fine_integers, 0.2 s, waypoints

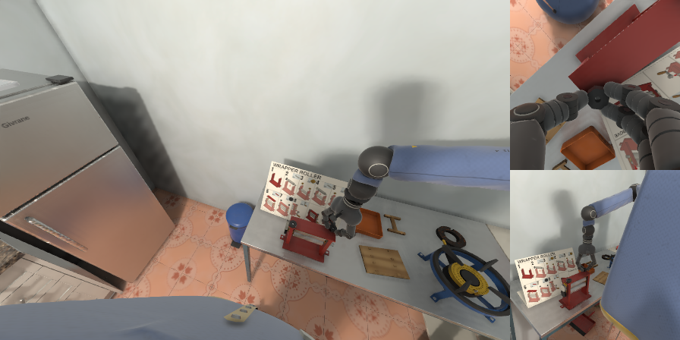R 572 -148 209, 0 0 -100, 64 77 0, 17, tips 0 -20 175, 15 21 177, -15 19 177. Camera 134 25 878, 66 28 -70, 38 -92 -1
57228,-14760,20854,10737,29516,-22,1707,0,-1962,17529,1517,2056,17722,-1517,1934,17692

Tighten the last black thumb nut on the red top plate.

57094,-14622,20873,19726,24445,-81,1866,0,-2163,17543,1517,2236,17743,-1517,2112,17699
